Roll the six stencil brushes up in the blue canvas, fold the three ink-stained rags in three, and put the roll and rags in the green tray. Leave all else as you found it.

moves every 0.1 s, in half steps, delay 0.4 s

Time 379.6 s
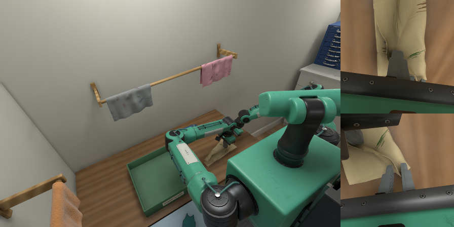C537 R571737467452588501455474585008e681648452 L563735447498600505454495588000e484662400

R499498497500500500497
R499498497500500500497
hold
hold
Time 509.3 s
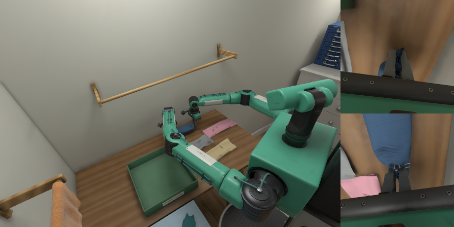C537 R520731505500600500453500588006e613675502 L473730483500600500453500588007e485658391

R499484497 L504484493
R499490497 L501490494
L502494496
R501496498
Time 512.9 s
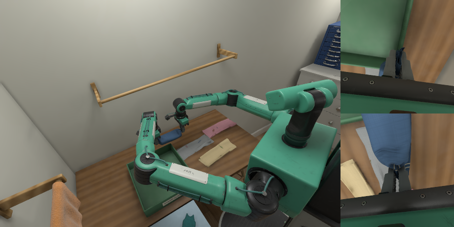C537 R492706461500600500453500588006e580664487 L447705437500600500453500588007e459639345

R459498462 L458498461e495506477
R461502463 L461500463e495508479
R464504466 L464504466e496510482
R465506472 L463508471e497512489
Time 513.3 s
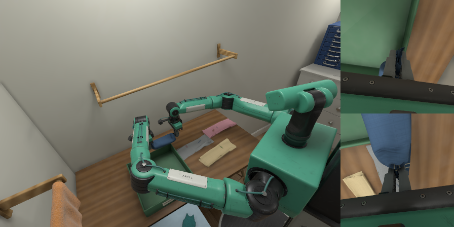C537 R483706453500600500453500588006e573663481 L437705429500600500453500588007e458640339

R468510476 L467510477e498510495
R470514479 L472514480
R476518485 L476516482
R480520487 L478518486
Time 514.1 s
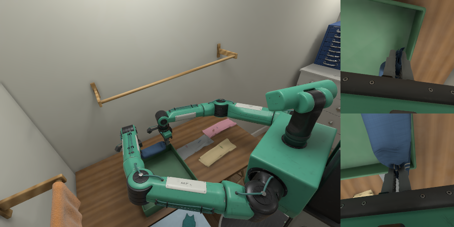C537 R466711441500600500453500588006e557663462 L421711417500600500453500588007e455644331

R503528499 L503526499
R503528499 L503528499
R503528499 L503528499
R503526499e499512493 L503528499
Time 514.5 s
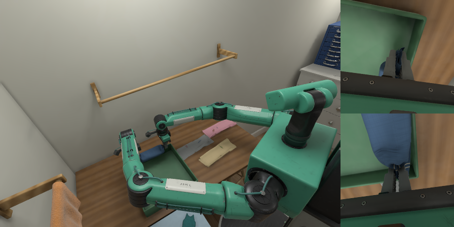C537 R464717439500600500453500588006e556665459 L419716416500600500453500588007e455646331

R504526500e497508494 L503526499
R504524502 L503524499
R504522500 L504520500
R503516499 L504516500
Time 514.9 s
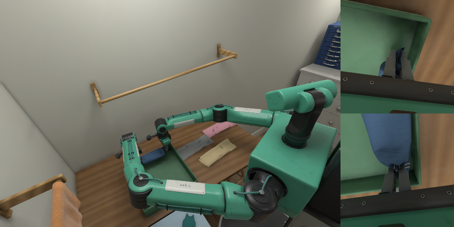C537 R464723439500600500453500588006e556669459 L419723415500600500453500588007e455650331

R503510499 L502510501e502506508
R503506499 L503504499e502498508
L503498499e502504505
Le501506507
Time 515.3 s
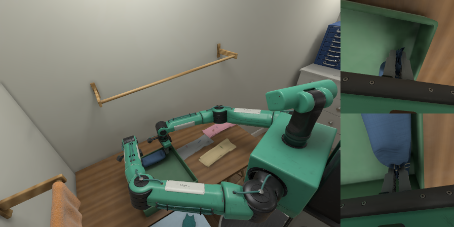C537 R464729439500600500453500588006e556671458 L419729415500600500453500588007e455652331

hold
hold
hold
hold
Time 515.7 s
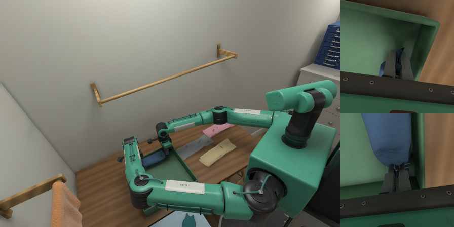C537 R464731439500600500453500588006e556672458 L419730415500600500453500588007e455653332

R506498501 L504496502
L505496503
hold
R504496500
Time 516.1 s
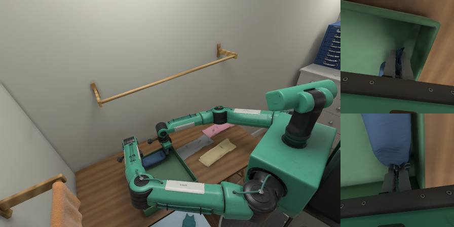C537 R464731439500600500453500588006e556672458 L419730415500600500453500588007e455653332

hold
hold
hold
L503498499
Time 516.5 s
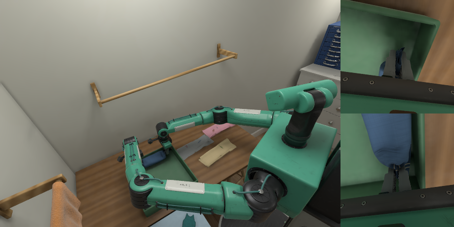C537 R464731439500600500453500588006e556673458 L419730416500600500453500588007e455653332

R503500499 L503500499
R503504499 L503504499
R504508500 L503506499
R505508498 L505508498
R504508497 L505508498
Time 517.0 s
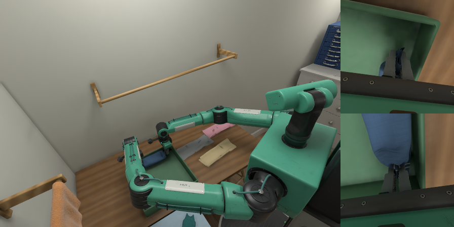C537 R464731439500600500453500588006e556673459 L419730416500600500453500588007e455653332

R503508499 L504508497
R503508499 L504508497
R504508497 L504508497
R504508497 L504506497
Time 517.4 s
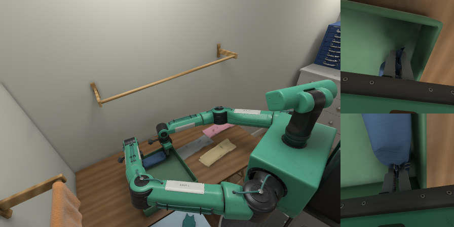C537 R465733439500600500453500588006e556674458 L419732415500600500453500588007e455654332

R504508497 L504506497
R505508498 L505508498
R504508500 L504508500
R503508499 L503506499
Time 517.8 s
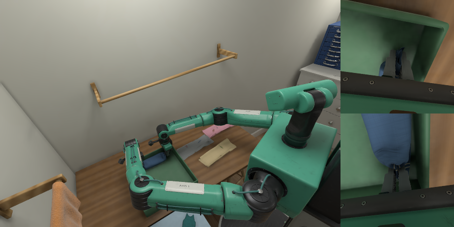C537 R465735439500600500453500588006e556675458 L419735415500600500453500588007e455655332

R503506499 L503506499
R504506497 L504506497
R505506498 L503506499
R504506500 L503506499
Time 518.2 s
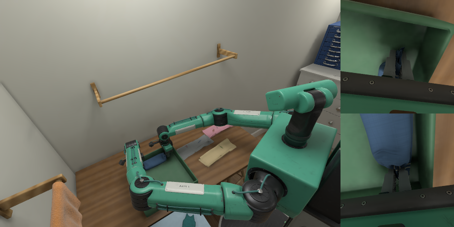C537 R465737439500600500453500588006e556676458 L420737415500600500453500588007e455656332

R503504499 L503504499
R503496499 L503496499
hold
hold
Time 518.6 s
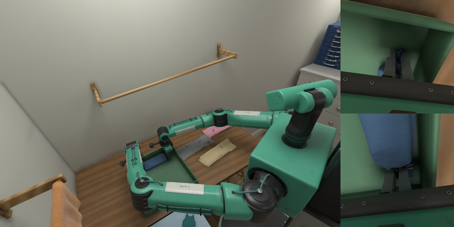C537 R465739438500600500453500588006e557678458 L420739415500600500453500588007e455657332

hold
hold
hold
hold
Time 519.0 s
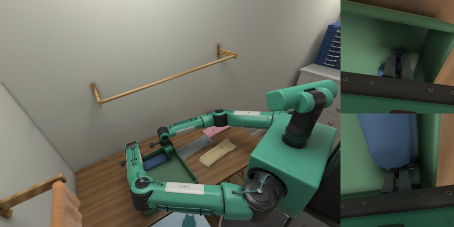C537 R465739439500600500453500588006e556677458 L420739414500600500453500588007e455657332

R503498499 L503498499
R503498499500500500507 L503498499500500500506
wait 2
L503496499
R504496497500500500511 L503496499502500501511
L503496499
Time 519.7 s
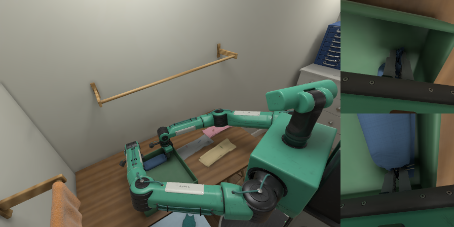C537 R465739438500600500453500588012e556677458 L420739414500600500453500588013e455657332

R504496497500500500511 L504496497500500500511
hold
R504496500500502500509 L503496499500500500509
R503494499 L503494499
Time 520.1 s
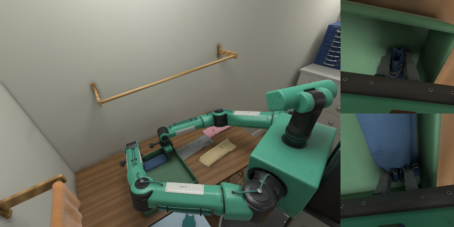C537 R465739438500600500453500588024e556677457 L420739414500600501453499588024e454657331

R503492499 L504490497
R504488497 L504486497
R505482498 L503482499
R504478500 L504478500
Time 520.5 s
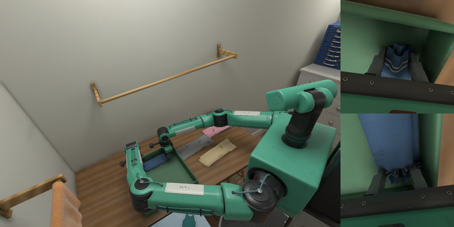C537 R465739438501600500454500589044e556677457 L420739414500600501453500588044e454657331

R502476501 L504476500
R503476499 L503476499
R505476498 L502474496
R505472498 L504470497
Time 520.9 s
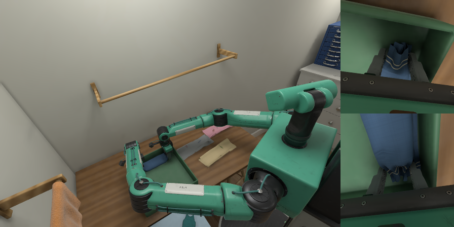C537 R465736438501600500454500589044e556676458 L420736414500600501453500588044e454656330

R505466498 L506466501
R507460499 L507462499
R509458500 L507456499499500502500e502476505
R509458500 L509456500e503476504
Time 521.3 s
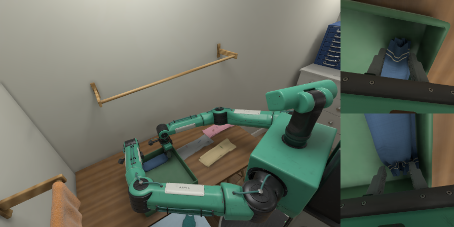C537 R466731438501600500454500589044e556674459 L420731414500600501453500588044e454653329

R509458500 L509458500
R506468501 L507470499
R504480500 L504478500
R504488500 L504488500
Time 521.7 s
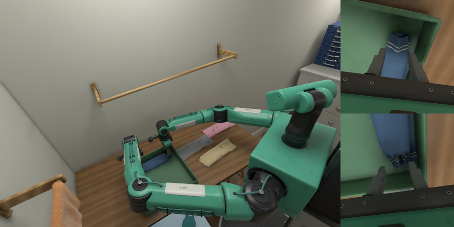C537 R466724437500600500454500589044e557671460 L421724414500600500453500588044e454650328

hold
hold
hold
R512496502502504501500 L510494503500494500500
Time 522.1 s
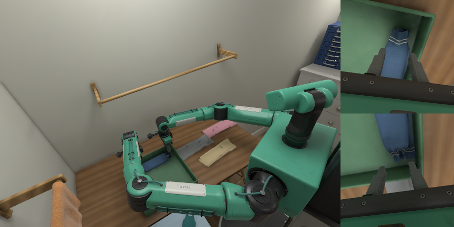C537 R467717438500600500454500589044e557668461 L422717414500600500453500588044e455647327

R523494508502510501500 L521492507500488500500
R537490516499520502500e522498535 L536488513500480500500
R549488520497528501497 L547486519500472500497
R556486523498532499500 L554484523500466500500
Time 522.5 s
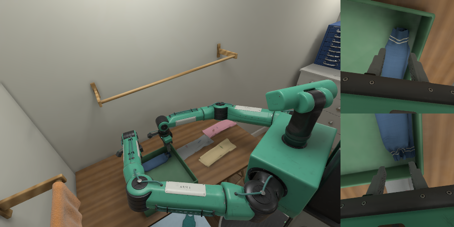C537 R468717438500600501455500589044e558667462 L422716414500600500452500588044e455647327

R558486523500532500497 L556484523500466500500e504486518
R558486523500532500500 L557486522501466498500e504486518
R560488524498534499500 L557488522501466498500e504490518
R559492525498534499500 L558490523500464500500
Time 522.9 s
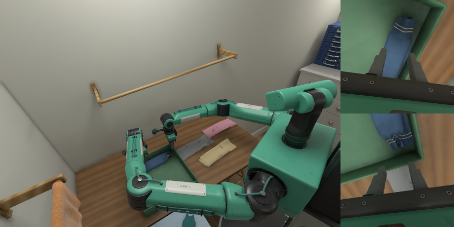C537 R476715441500600500470500595041e563667470 L430714417500600500438500578041e455646328

R558494527500534500500 L559494525500464500497
R558498527500534500500 L561498526500466500500
R558502527498534499497 L563502527500466500500
R558502527498534499500 L563502527501466498500e508492536
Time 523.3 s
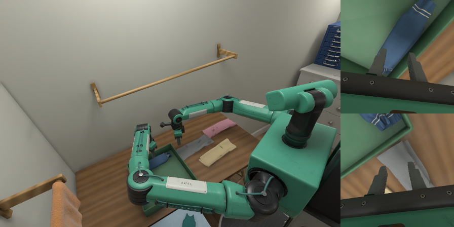C537 R488712447499600500496500600040e573669480 L442712422500600500419500559041e456642330

R558502527501534498500 L561502526501466498500
R558502527501532498500 L561502526500464500500
R556502526500532500500 L563502527500464500500
R556502526498534499500 L562500529501466498500
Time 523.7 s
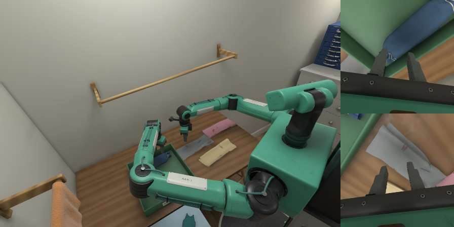C537 R502713454499600500526500597037e587672491 L457712429500600500405500532038e457640337

R558504527498534499500e553506524 L563502527501466498497e512496541
R556504526500534500500 L559506525500466500497e514494542
R553506524500532500500 L554508523500468500500e514498542
R544514519500530500500 L545514518501470498500e512504536
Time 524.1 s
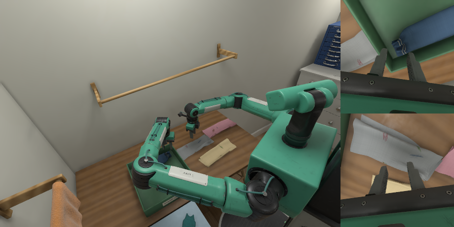C537 R513713459500600501547499589037e595674495 L469713435500600500400500508038e459639343

R534522516500530500500 L537522516501472498500
R526530512500528500500 L530530512500474500500
R521534511500526500500 L526532510500474500500
R520534509498526499500 L525532509500476500500
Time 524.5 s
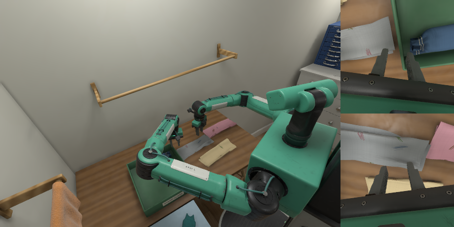C537 R525715465500600501568500574037e607676500 L481715440500600500401500483035e461638351

R519530508500524500500 L523528508500478500500
R513522505500516500500 L519520508500484500500
R510514503500510500500 L511514504501490498500
R504506500500506500500
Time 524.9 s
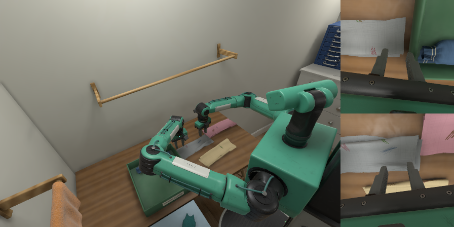C537 R531723468500600500583500555037e616681502 L488723444500600500408500461035e463641358

R501500498
L501498498502500501500
hold
hold
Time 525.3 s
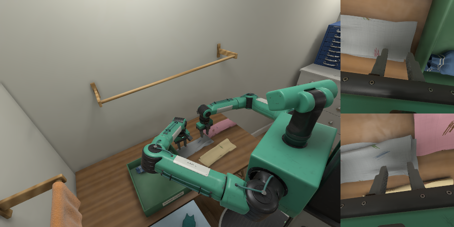C537 R533727469500600500588500547037e619683502 L491726445500600500412500453035e464642360

hold
hold
R499498497
L499498497
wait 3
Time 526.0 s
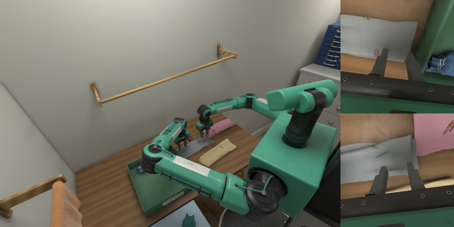C537 R533727469500600500588500547037e619683502 L490726445500600500412500453035e464642360

R501504498 L501502498
R501508498 L502508496
R503516499 L502516496e502506508
R503522499 L504522497
R504524500 L504524497
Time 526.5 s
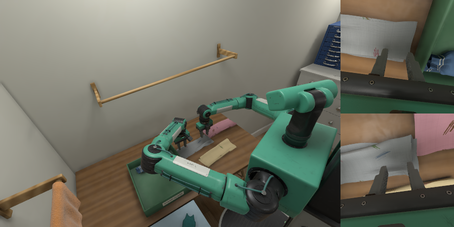C537 R533727469500600500588500547037e619683502 L490726445500600500412500453035e464642360

R504526500 L504526497
R503524499 L504526497499500502500
R503522499500502500500 L504522497
R503518499 L501518498500500500500
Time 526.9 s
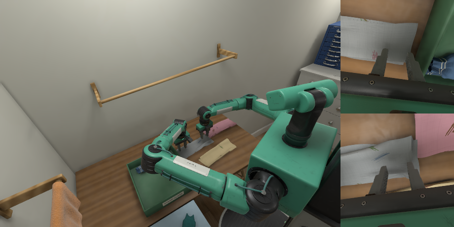C537 R533731469500600500588500547037e620686502 L491731445500600500412500453035e464644361

R501514498 L499514497
R501510498 L501512498
R501508498 L501508498
R501506498 L501506498
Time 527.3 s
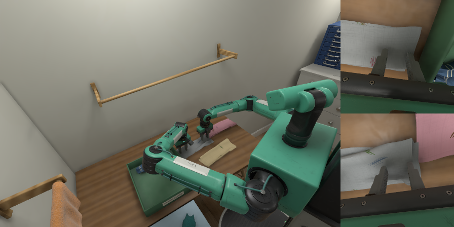C537 R534736469500600500588500547037e621688501 L491736445499600500412499453035e464647362

R501504498
L500500500
hold
L501498498
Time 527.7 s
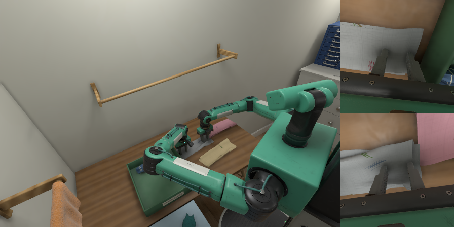C537 R534740469500600500589500546037e621689501 L491739444500600500412500453035e464649362

hold
hold
R501500498 L501500498
R501502498 L501504498
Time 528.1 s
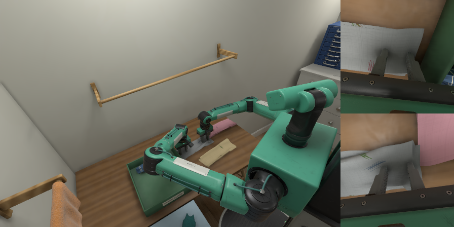C537 R534740469500600500589500546037e621690501 L491740445500600500412500453035e464649363

R501504498 L501506498
R501504498 L501504498
R499506497 L501506498
R499506497500500500493 L501506498500500500495
R497504496 L503506499
R496504495500500500493 L506506501498500499494
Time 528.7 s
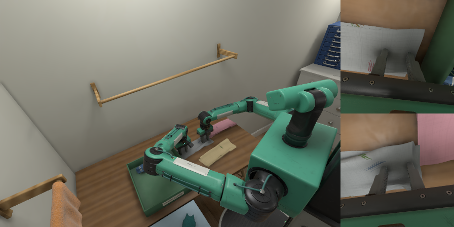C537 R534741469500600500589500546037e621690501 L491740445500600500412500453035e464650363

R496504495 L508506502
R495504497499500502493 L509506500501502498493
R493504496 L509504500
R496504495500500500494 L509504500501500498493
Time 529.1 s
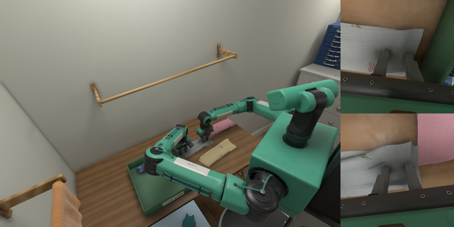C537 R534741469501600501589499547025e620690500 L491740445499600500412499453025e465650364

R496504495 L508506502
R496504495499500502495 L508506502500500500496
R496504495 L511504501
R496504498500500500495 L509504500500500500495
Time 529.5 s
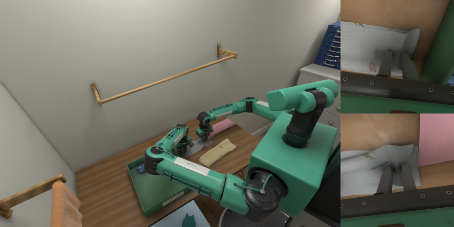C537 R532741469500600500588500547018e619690500 L492740445499600500411499453019e465650364

R496504495 L508506502
R496504495 L506506501
hold
hold
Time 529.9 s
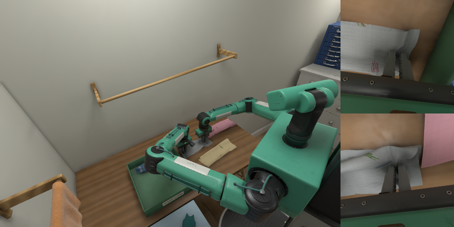C537 R531741468500600500588500547002e618690500 L494740446499600500412499453002e465650365

R499504497
hold
hold
hold
